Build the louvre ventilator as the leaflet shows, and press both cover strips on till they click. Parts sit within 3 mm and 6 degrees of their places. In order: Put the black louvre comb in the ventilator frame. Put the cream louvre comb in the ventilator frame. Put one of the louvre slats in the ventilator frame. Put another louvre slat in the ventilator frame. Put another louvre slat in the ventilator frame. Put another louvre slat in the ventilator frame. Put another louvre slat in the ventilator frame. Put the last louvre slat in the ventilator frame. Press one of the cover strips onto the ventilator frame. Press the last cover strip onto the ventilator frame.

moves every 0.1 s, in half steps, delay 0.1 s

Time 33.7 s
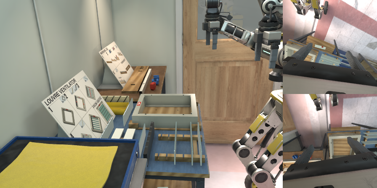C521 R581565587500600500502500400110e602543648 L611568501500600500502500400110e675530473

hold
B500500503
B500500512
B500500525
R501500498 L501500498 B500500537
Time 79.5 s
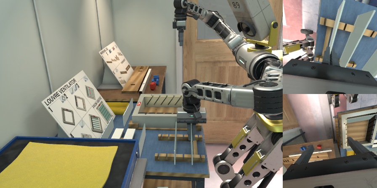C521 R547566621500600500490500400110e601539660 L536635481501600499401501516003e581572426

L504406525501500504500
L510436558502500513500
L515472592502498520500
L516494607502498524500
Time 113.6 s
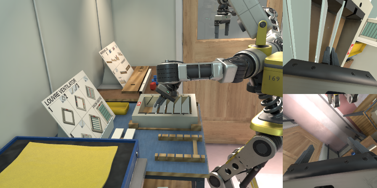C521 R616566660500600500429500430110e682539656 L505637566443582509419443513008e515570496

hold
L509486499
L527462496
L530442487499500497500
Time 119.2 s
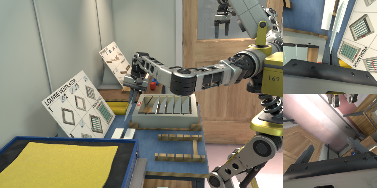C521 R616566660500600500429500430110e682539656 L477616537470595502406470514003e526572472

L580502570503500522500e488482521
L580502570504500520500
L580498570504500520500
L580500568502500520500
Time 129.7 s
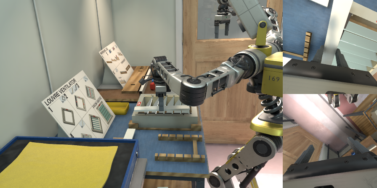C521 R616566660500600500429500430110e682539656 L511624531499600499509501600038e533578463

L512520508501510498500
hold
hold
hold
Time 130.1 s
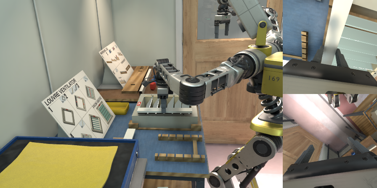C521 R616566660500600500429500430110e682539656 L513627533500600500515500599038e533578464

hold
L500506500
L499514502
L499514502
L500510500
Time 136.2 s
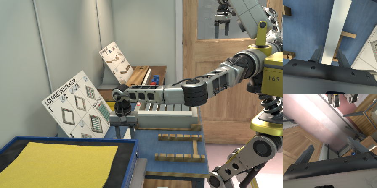C521 R616565660500600500429500430110e682539656 L469643492500600500401500515047e534579462

L500510500
hold
L500500500500500500460
L500498500500500500460
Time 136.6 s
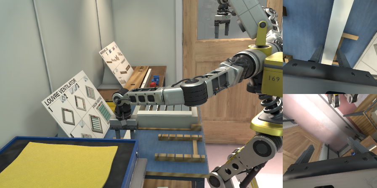C521 R616566660500600500429500430110e682539656 L469645492500600500401500515047e534579463

L500498500500500500461
hold
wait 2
L500468500
L500434500
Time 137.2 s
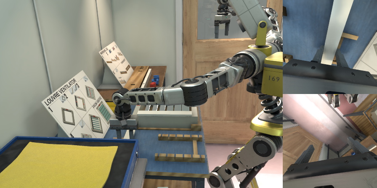C521 R616566660500600500429500430110e682539656 L469645492500600500401500515038e534579463

L502408501
L504402506498498499500
L515418531498488499500
L529446557500476500500
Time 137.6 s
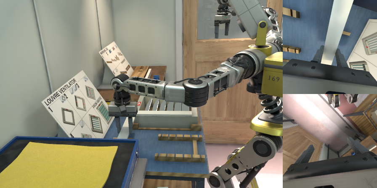C521 R616566660500600500429500430110e682539656 L469628492500600500401500514038e535578462

L540474575500468500500
L543494583501464498500
L545502585501462498500
L545502585501462498500
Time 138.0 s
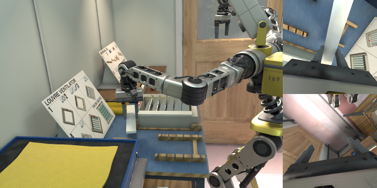C521 R616566660500600500429500430110e682539656 L477621507499600499400499493038e533577463

L545502585502464501500
L546504588502464501500
L547504586501462498500
L545502585501462498500
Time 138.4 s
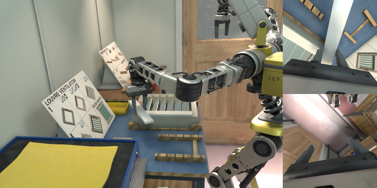C521 R616566660500600500429500430110e682539656 L486621525499600500406499466038e529575468

L545502585502462501500e472478543
L545502585502462501500e474472546
L545502585500462500500e471474553
L543502583501462498500
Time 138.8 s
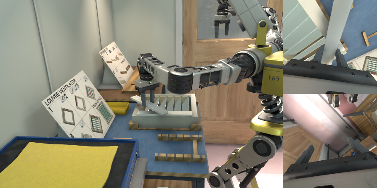C521 R616566660500600500429500430110e682539656 L496622544499600500419499441038e523571477

L545502585501464498500
L545502585502464501500
L545502585502462501500
L545502583502462501500
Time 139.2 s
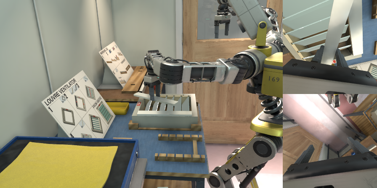C521 R616565660500600500429500430110e682539655 L506622562500600499438499421038e517567491

L545502585500462500500
L545502585500462500500
L545502585503464499500e496482585
L542504580503464499500
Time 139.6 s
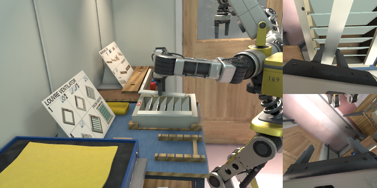C521 R616566660500600500429500430110e682539655 L516623580499600499463499407038e514564509

L533514564502472501500
L523526544500480500500
L512520521
hold
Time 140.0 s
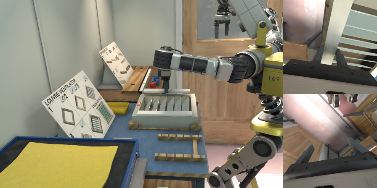C521 R616566660500600500429500430110e682539656 L523626594500600499483499401038e514563523

hold
hold
hold
L500506500
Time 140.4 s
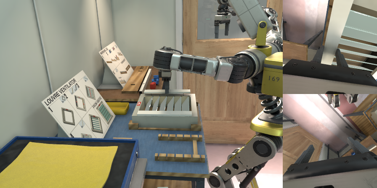C521 R616566660500600500429500430110e682539656 L523627595500600500485500401038e514563524

L498514499
L498516499
L500510500
L500510500
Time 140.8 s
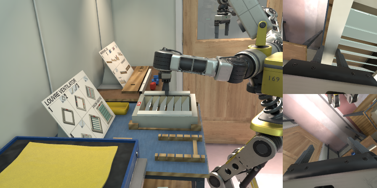C521 R616565660500600500429500430110e682539656 L523629595500600500484500401038e514564524

L500516500
L500522500
L501528498
hold
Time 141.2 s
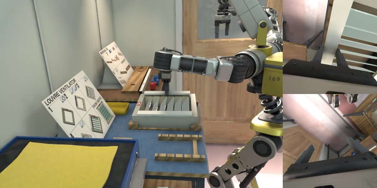C521 R616565660500600500429500430110e682539656 L523629595500600500484500401038e514564524

hold
L501518498
L500508500
L502506501
L501506503500498500500
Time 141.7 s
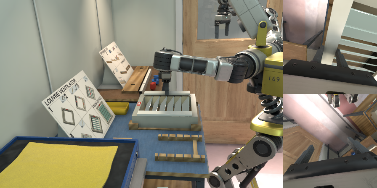C521 R616566660500600500429500430110e682539656 L523629595500600500484500401038e514564524

L499506502
hold
L499506497
hold
L501506496
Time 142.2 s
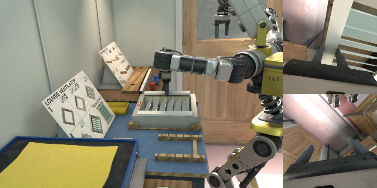C521 R616565660500600500429500430110e682539656 L523629595500600500485500401038e514564524

hold
L503506497
L504506499
L502506501
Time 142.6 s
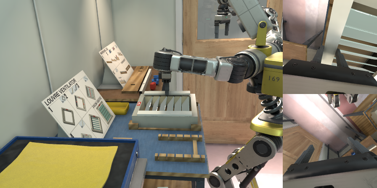C521 R616566660500600500429500430110e682539656 L523629595500600500485500401038e514564524

L497502503
L497504501
L498508499
L498514499
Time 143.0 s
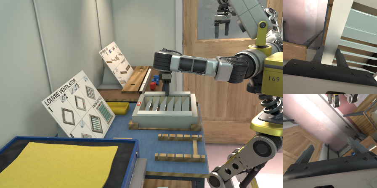C521 R616565660500600500429500430110e682539656 L524630595500600500485499401038e514565524

L498514499
L498514499e500498500
hold
hold
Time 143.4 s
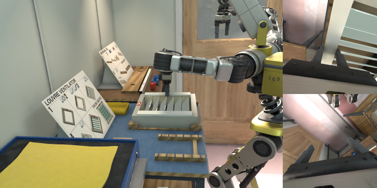C521 R616565660500600500429500430110e682539656 L524631595500600500485500401038e514565524

hold
L497508501
L497502501
L497498501
L497496501
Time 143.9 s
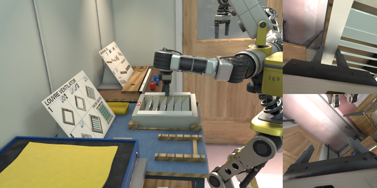C521 R616566660500600500429500430110e682539656 L524631595500600500485500401038e514564524

hold
hold
L497496501500500500514
L497496501500500500509
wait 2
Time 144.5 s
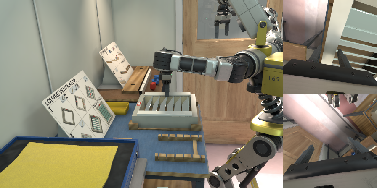C521 R616565660500600500429500430110e682539656 L523631595500600500485500401047e514564524

L501484498
L501458498
L506434494500500500518
L514420484
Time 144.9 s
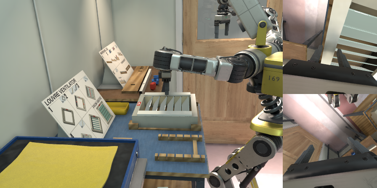C521 R616566660500600500429500430110e682539656 L523627595500600500485500401047e514563524

L522414474500500500538
L527416465e509462469
L529426465500500500517e510464472
L525438471e508472475
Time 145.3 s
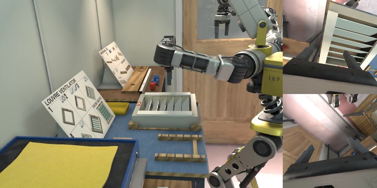C521 R616566660500600500429500430110e682539656 L528609590499600500485500401093e515555518

L515460480
L507482492
hold
L500500500
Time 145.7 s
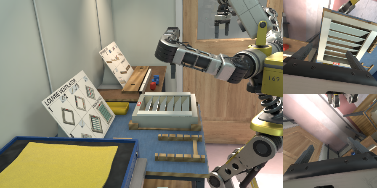C521 R616565660500600500429500430110e682539656 L531600585499600500485500401110e517551515

hold
hold
hold
hold
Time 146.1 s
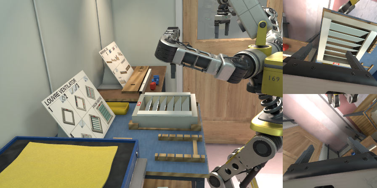C521 R616566660500600500429500430110e682539656 L531600585499600500485500401110e517551515

hold
hold
hold
hold
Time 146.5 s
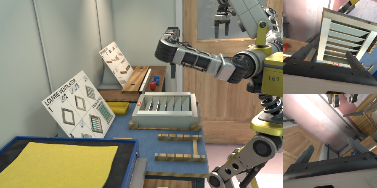C521 R616566660500600500429500430110e682539656 L531600585499600500485500401110e517551515

hold
hold
hold
hold
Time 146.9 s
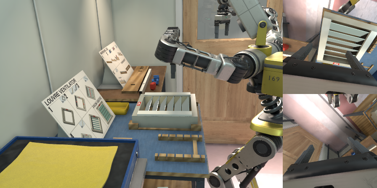C521 R616566660500600500429500430110e682539656 L531600585499600500485500401110e517551515

done
